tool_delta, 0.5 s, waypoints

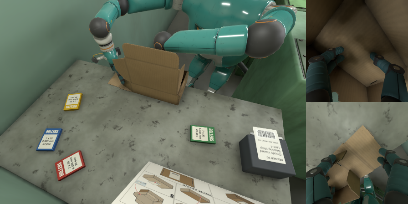R -200 527 553, 8 100 -3, -44 6 90, 104, tips 0 -62 146, 12 60 147, -12 59 147. L 22 559 500, 0 100 0, -92 0 -38, 63, tips 0 40 146, 12 -39 147, -12 -39 147. Base. Camera 1378, -4 81 58, 100 5 0

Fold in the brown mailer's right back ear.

R478505502500500500499t500501499i500500500m500500500 L500500513499500500502t500503500i500501501m500500500 B500500500
